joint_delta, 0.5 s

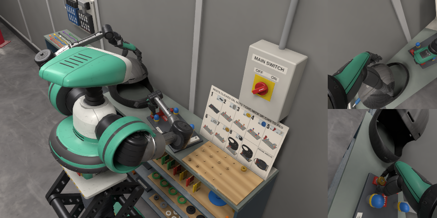R joints 72 -2 -85 73 50 -52 6, 484 213 42, 16 -6 -98, 36 93 0, 13, tips 15 26 125, 15 65 126, 6 43 74, -10 40 66, -21 39 59. L joints 93 91 -65 115 89 -73 15, 464 379 311, -1 1 -100, -99 16 1, 96, tips 15 12 123, 21 -106 124, 4 -106 125, -13 -107 122, -28 -104 102. Torso joints 233. Base. Camera -300 -809 1095, 50 60 -62, 76 -65 0

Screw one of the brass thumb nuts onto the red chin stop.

R495488492518400452666487t505538484i507462481m500500495r500500495l501500497 L501502501502501500500500 B500500500
